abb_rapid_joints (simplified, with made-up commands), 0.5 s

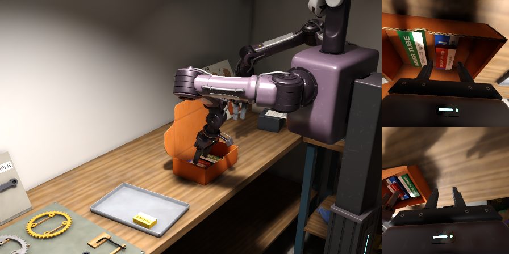R joints 105 32 -120 88 -62 19 -27, 536 -151 1005, -2 14 -99, -10 -99 -14, 35. L joints 92 31 -120 103 -57 -25 -12, 500 135 916, 34 5 -94, -15 99 0, 60. Torso joints 829. Base. Camera -602 1311 1770, 64 -65 -41, -71 -70 1
T_ROB_R: MoveAbsJ [104.7,31.8,-120.5,87.7,-61.5,18.6,-27.3], v10, fine, tool0;
T_ROB_R: g_MoveTo 35.1;
T_ROB_L: MoveAbsJ [91.5,31.0,-119.7,102.9,-57.1,-24.8,-12.0], v10, fine, tool0;
T_ROB_L: g_MoveTo 59.9;
Set_torso [829.0];
Set_base [0.0,0.0,0.0];

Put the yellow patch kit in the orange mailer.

T_ROB_R: MoveAbsJ [104.8,31.8,-120.5,87.7,-61.6,18.6,-27.2], v10, fine, tool0;
T_ROB_L: MoveAbsJ [99.7,48.0,-121.6,114.6,-58.7,-23.3,-18.3], v200, fine, tool0;
Set_base [0.0,0.1,0.0];
